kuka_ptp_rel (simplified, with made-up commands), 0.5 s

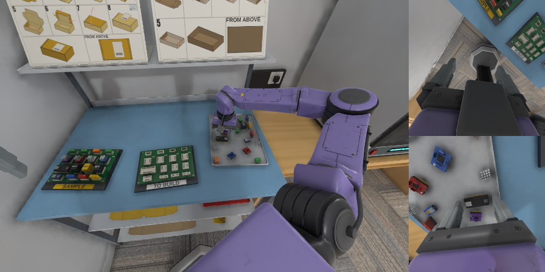R joints 135 73 34 108 72 89 -137, 461 -393 35, 0 0 -100, 66 75 0, 68. L joints 153 43 54 100 -8 -118 84, 441 210 309, 0 0 -100, 0 -100 0, 94. Torso joints 656. Base. Head -35 48. Camera 115 -46 570, 55 -39 -74, -58 -82 0

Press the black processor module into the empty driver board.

R: PTP_REL {A1 -0.73, A2 -0.23, A3 -0.03, A4 -0.13, A5 0.18, A6 -0.94, A7 0.46}
